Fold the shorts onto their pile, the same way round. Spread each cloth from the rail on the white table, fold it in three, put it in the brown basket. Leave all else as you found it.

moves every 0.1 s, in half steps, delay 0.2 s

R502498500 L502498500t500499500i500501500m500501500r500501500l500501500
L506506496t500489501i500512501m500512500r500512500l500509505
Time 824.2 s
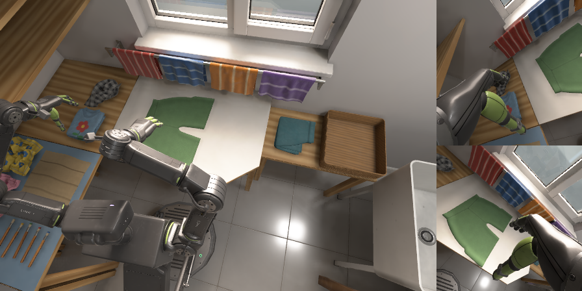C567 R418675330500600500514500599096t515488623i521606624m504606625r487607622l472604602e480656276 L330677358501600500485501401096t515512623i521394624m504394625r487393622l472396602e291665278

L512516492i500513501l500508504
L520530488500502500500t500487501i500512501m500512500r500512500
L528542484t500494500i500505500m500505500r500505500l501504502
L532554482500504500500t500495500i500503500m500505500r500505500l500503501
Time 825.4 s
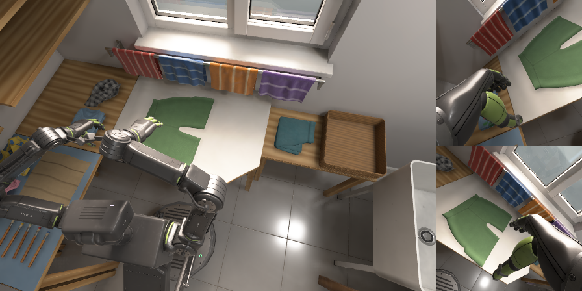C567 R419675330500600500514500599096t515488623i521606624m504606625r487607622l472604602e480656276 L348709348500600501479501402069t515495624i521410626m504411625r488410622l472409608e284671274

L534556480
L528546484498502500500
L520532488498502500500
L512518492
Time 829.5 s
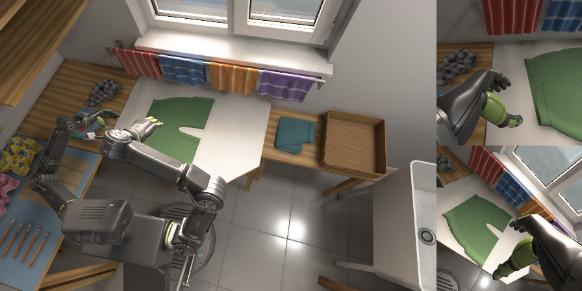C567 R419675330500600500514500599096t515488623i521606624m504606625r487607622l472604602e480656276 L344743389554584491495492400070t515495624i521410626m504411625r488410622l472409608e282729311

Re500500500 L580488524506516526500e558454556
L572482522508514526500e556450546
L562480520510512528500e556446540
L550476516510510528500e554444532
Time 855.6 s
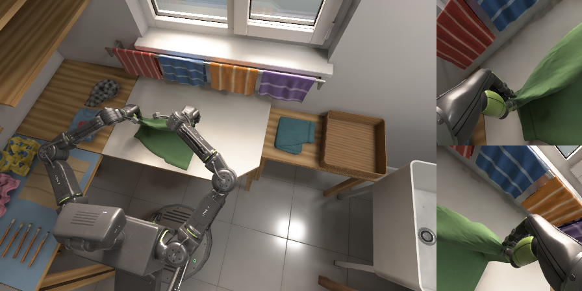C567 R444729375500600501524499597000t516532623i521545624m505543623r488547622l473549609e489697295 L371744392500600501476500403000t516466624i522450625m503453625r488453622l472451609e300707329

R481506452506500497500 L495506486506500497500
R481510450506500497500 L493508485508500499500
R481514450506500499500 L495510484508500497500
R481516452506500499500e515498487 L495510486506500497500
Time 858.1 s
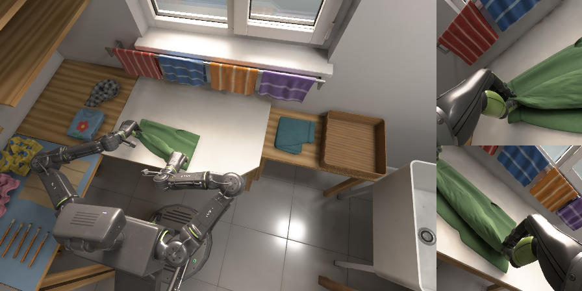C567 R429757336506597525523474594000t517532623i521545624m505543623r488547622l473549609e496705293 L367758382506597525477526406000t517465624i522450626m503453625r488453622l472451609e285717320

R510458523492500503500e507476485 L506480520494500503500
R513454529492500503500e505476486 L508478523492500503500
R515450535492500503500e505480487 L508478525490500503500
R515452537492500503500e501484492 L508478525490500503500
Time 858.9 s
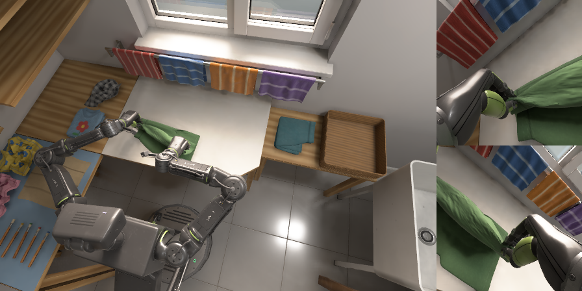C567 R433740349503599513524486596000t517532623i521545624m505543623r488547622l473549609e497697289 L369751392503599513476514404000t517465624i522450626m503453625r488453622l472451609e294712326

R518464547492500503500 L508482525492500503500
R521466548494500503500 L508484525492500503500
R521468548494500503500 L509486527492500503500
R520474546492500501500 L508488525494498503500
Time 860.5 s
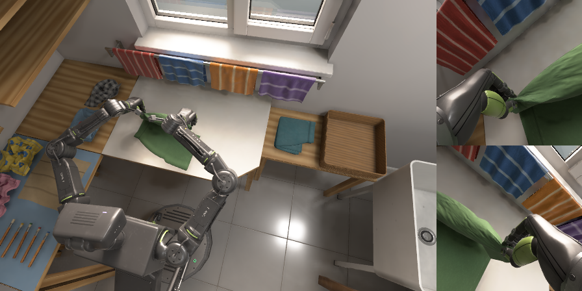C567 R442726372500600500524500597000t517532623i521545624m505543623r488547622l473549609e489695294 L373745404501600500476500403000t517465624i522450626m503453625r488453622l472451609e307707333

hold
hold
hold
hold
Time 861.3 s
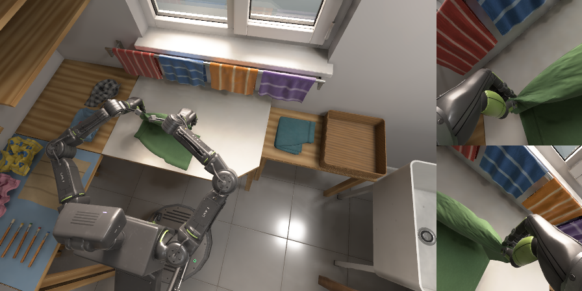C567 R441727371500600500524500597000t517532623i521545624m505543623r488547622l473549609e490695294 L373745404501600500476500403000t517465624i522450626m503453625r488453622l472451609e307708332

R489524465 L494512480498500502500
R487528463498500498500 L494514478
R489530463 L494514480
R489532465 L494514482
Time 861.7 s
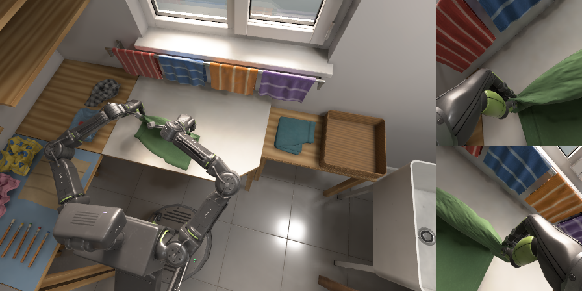C567 R439732364500600500524500597000t517532623i521545624m505543623r488547622l473549609e493697293 L372748400500600500476500403000t517465624i522450626m503453625r488453622l472451609e304709331

R489534465e511506493 L494514482
R491534467 L494514482
R491532469 L494514482
R491536471 L497514484
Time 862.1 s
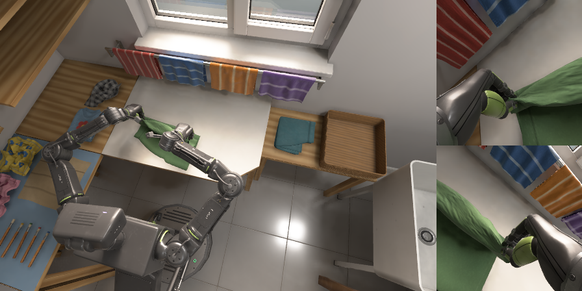C567 R436740357501600500524500597000t517532623i521546624m505543623r488547622l473549609e495699291 L371752396500600500476500403000t517465624i522450626m503453625r488453622l472451609e300711330

R489536471 L497514484
R491536473 L495514484
R491540473 L495514486
R494540474 L497514486e494502497
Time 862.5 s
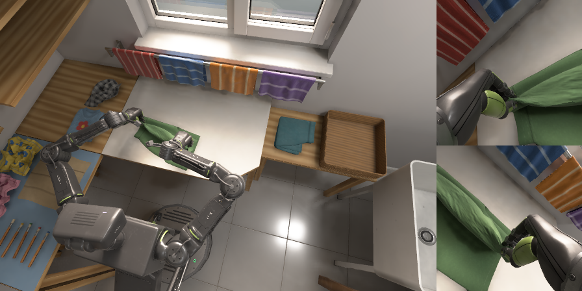C567 R434748351501600500524500597000t517532623i521546624m505543623r488547622l473549609e497702291 L370756393500600500476500403000t517465624i522450626m503453625r488453622l472451609e298712329

R494538476 L497512488e494500497
R494534480 L497510490e491500495
R495526484 L499508490
R497518488 L499504494
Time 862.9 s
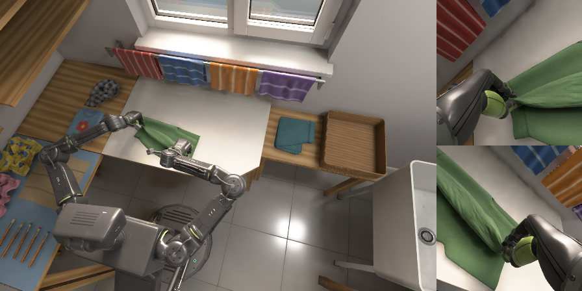C567 R432757346501600500524500597000t517532623i521546624m505543623r488547622l473549609e497706292 L369759391500600500476500403000t517465624i522450626m503453625r488453622l472451609e296713328

R499508494
L500500498
hold
hold
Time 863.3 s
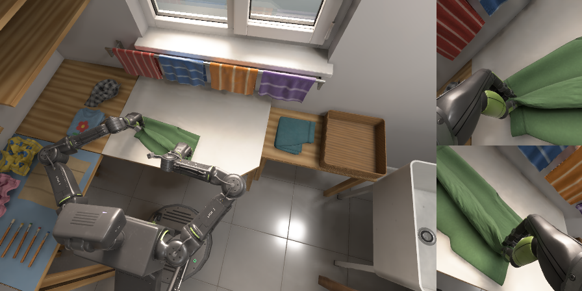C567 R432761344501600500524500597000t517532623i521546624m505543623r488547622l473549609e497707292 L368760390500600500476500403000t517465624i522450626m503453625r488453622l472451609e296713328

Rt504540479i497478487l500501500 Lt505456475i496527485m502512493r500499500
Rt502529487i499490494m499501498r499508501l498508501 Lt503468485i498515493m501502497r499492501l498493501
Rt500504499i500515502m499516502r499522502l497521502 Lt499496498i499491500m500487501r499480501l497481502
Rt499483502i501530501m499533502r500529500l499527501 Lt499519501i501473501m500470501r499469501l499473501
Rt499476502i502526500m500530501r500520499 Lt499524500i503474499m501473500r500478500l502475499
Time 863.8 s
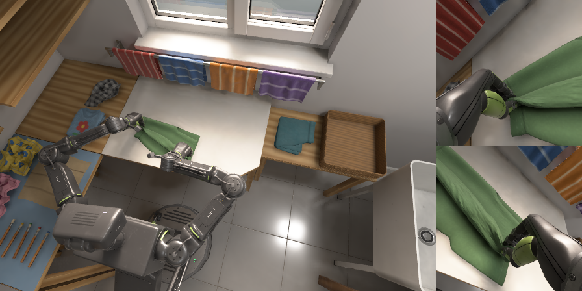C567 R432761344501600500524500597000t516536622i518551625m504549624r487556623l471557610e497707292 L368761390500600500476500403001t515464624i518447626m503449625r487445623l470443611e296713328

Ri502523499m501519500r501509498l501511499 Lt500524500i502478498r501490499l503485498
Rt499491500i501509500m500508500r501506499l502507498 Lt500510500i501492499m500492499r501495498l502493498
Rt500499500i501503500 Lt500501500i500498500m500497500r501496499
Rm500501500r500504500
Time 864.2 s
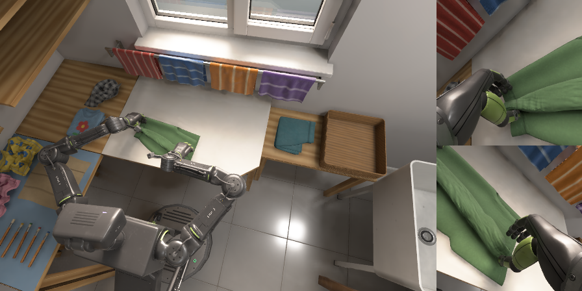C567 R432761344501600500524500597051t515513624i521580625m504578625r487576622l471579610e497707292 L368761390499600500476500403052t515488624i521420625m504422625r487424622l472419610e296713328

Ri500499500
hold
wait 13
R500500498496500502500 L502498498496500500500
R500500498492500503500 L504498498492500503500
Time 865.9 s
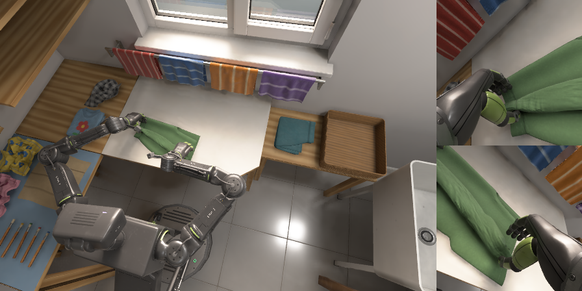C567 R432761344501600500524500597050t515514624i521579625m504579625r488580622l473582609e497707292 L368761390499600500476500403051t515486624i521420625m504420625r488420622l472418609e296713328

R498500500488500503500 L504498500488500503500
R498500500484500503500e492494505 L506498497484500503500
R496500500480500506500 L506500495480500504500
R496500500480500506500 L505500493480500506500
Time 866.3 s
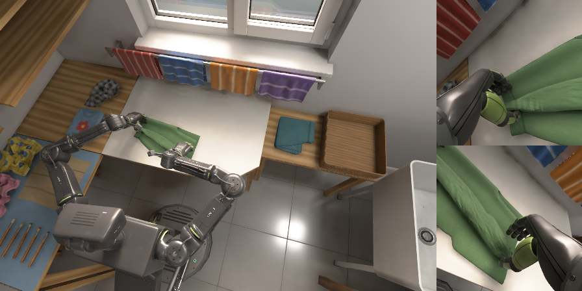C567 R431761344499600493524508597050t515514624i521579625m504579625r488580622l473582609e497708293 L369761390498600492476492403051t515486624i521420625m504420625r488420622l472418609e298712329

R496500498480500506500 L505500493480498506500
R496500496484500505500 L505498491484498503500
R493498495490500503500 L505498487490500503500
R491498491 L503498484
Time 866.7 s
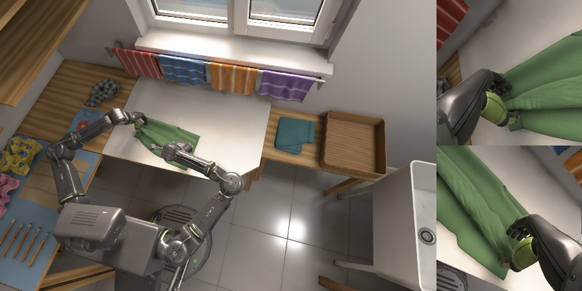C567 R430761344494597477523524594050t515514624i521579625m504579625r488580622l473582609e495708295 L370761388494597476477476406051t515486624i521420625m504420625r488420622l472418609e304712332

R491498485 L502496482
R490498483 L502496480
R490498481 L502498476
R488498477 L502498474
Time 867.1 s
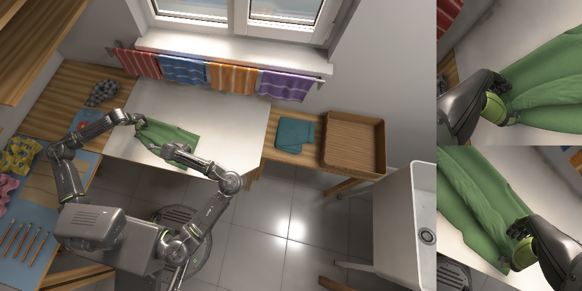C567 R428761341494597475523526594050t515514624i521579625m504579625r488580622l473582609e494708295 L371761384494597475477474406050t515486624i521420625m504420625r488420622l472418609e303711332

R487498473 L501498470
R487498471 L501498468
R487498469 L501496466
R485500465 L501496464e483492490
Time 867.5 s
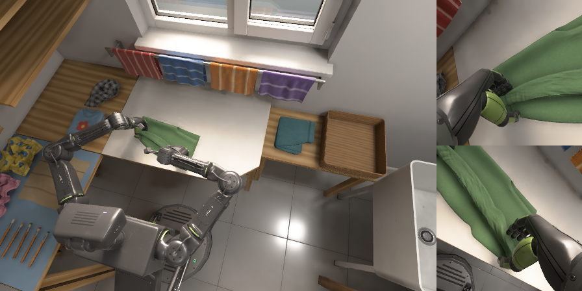C567 R426761337494597475523526594050t515514624i521579625m504579625r488580622l473582609e494707295 L371761379494597475477474406050t515486624i521420625m504420625r488420622l472418609e301711330

R484500461 L498498460
R484498461e496488500 L498498460
R485498463 L498498460
R487498465 L499496464
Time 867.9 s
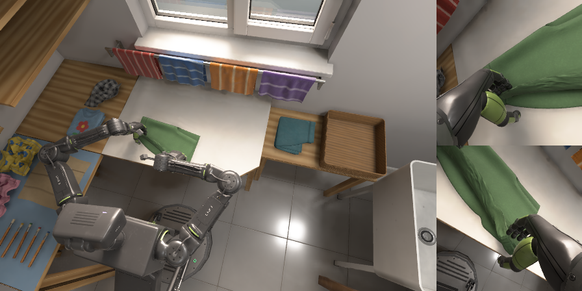C567 R422762329494597475523525594050t515514624i521579625m504579625r488580622l473582609e493707296 L370761371494597475478474406050t515486624i521420625m504420625r488420622l472418609e298710328

R489498471 L499498470
R492498479 L500498478
hold
hold
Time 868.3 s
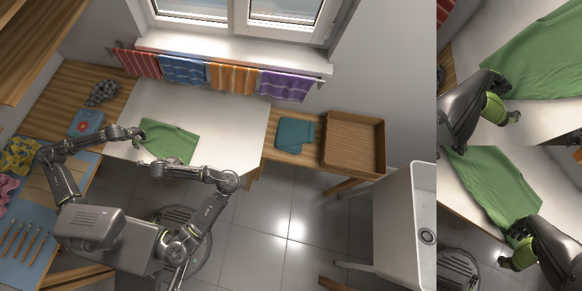C567 R419761322494597475523525594050t515514624i521579625m504579625r488580622l473582609e492705296 L370761364494597475478474406051t515486624i521420625m504420625r488420622l472418609e295710327

hold
hold
R502490498 L500490498502506498500t500505500i500496500m500495500r500495500l501498500
R504482498 L498482498504510498500
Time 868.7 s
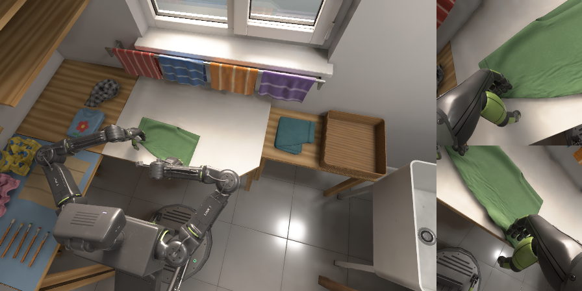C567 R419761322494597475523525594050t515514624i521579625m504579625r488580622l473582609e491704296 L370761364494597475478474406051t515486624i521420625m504420625r488420622l472418609e295710327

R508472497 L496474500504516498500i500496500l500498500
R512464499 L496468500506520497500l500497500
R514462501 L494466503508524497500
R516462499 L494468505508528497500l500498500
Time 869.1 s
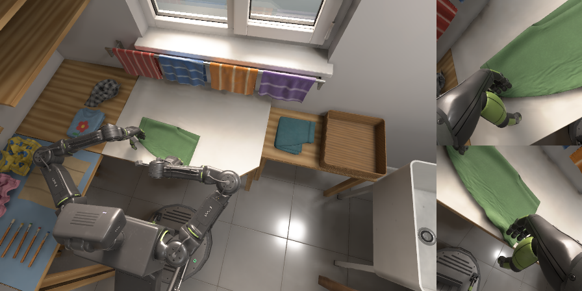C567 R420756322494597475523525594050t515514624i521579625m504579625r488580622l473582609e493702295 L369756364493597479466478409060t515490624i521416625m504416625r488415622l473415609e292710325

R518470498500498500500 L494478505506528495500
R522476500502496500500 L494486505504528496500
R524480502504494500500 L495492507502528496500
R524480500506492499500 L493492509502528496500e491500493
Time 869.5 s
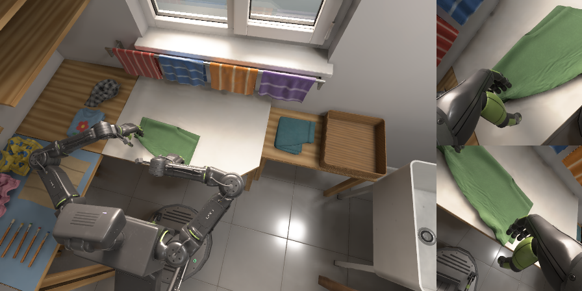C567 R424750323494597476522525594050t515514624i521579625m504579625r488580622l473582609e496700291 L368752366492599485447483417060t515491624i521416625m504415625r488415622l473413609e289711322

R526482500506492499500 L493494507502528498500
R530482499506492499500 L495492507502530496500
R530484499506494499500 L495494509502530496500
R532484501506494499500 L493494511502528496500
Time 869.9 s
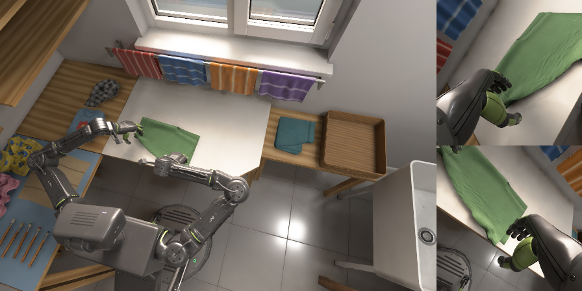C567 R430746323496598479516521596050t515514624i521579625m504579625r488580622l473582609e501700286 L366750368492599488429486431060t515491624i521416625m504415625r488415622l473413609e287711321

R534484501506492499500 L493494511502528496500
R536484501506492499500 L493494511502528496500
R538486502504494500500 L493494511502528498500
R540488502504494500500 L493496513502530498500
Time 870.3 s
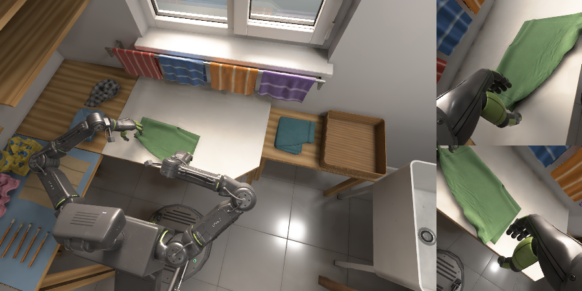C567 R437743324497599484511517598050t515514624i521579625m504579625r488580622l473582609e507701279 L364750371492599491415489448060t515491624i521416625m504415625r488415622l473413609e287713321

R542488502506494501500e526508459 L493496513502528496500
R544488502506494499500e526506457 L493496513502528496500
R546488500506492499500 L495496513502530498500
R546488502506492499500 L495496514502530498500
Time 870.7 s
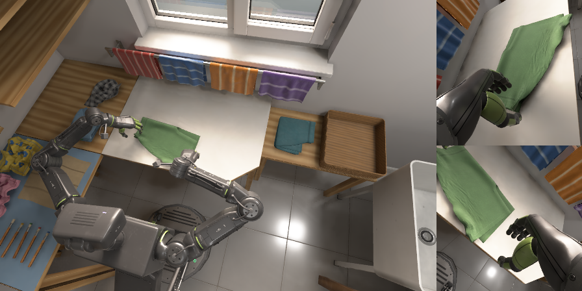C567 R447741325498599487506513599050t515514624i521579625m504579625r488580622l473582609e513703271 L363749374494600494406492468060t515491624i521416625m504415625r488415622l473413609e288715323

R551490503506494499500 L494496517500528496500
R551492503506494499500 L492496517500528496500
R555492503506494499500 L492496517502528496500
R555490503506494499500 L494496517502528498500
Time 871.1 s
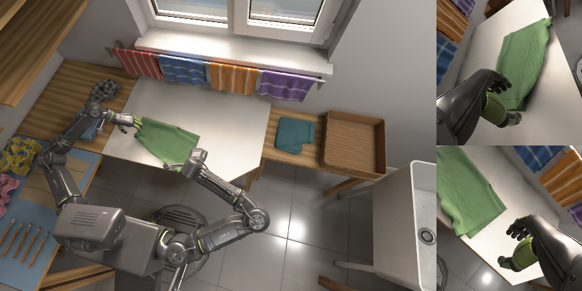C567 R457739326499600491501509600050t515514624i521579625m504579625r488580622l473582609e518707262 L361749378495600496401495490060t515491624i521416625m504415625r488415622l473413609e292717326

R556492503506492499500 L494498517502528498500e526496516
R558494503506492499500 L494496519502530496500
R560494502506494499500 L492496519502530496500
R561494504506494499500 L492498519502528498500
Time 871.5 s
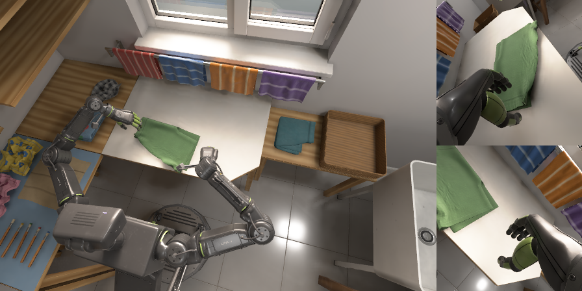C567 R470738327499600495495505600050t515514624i521579625m504579625r488580622l473582609e521711252 L360748382498600498401498512060t515491624i521416625m504415625r488415622l473413609e298717329

R558496503504494500500 L494498519502526498500
R553498503504494500500 L496498516502522498500
R542498502504496498500 L495498513500518498500
R530498501504498498500 L495498509500514500500
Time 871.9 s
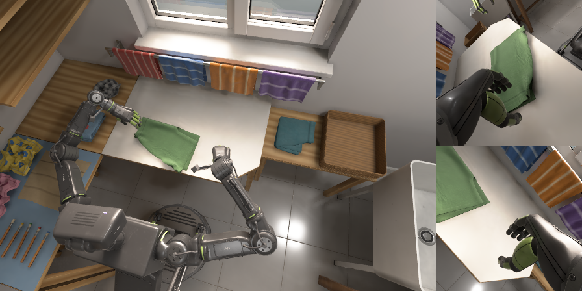C567 R482737328499600498490501599050t515514624i521579625m504579625r488580622l473582609e523715244 L359748387500600499405500531060t515491624i521416625m504415625r488415622l473413609e306717333

R514498499
hold
R498496498500500500500
hold
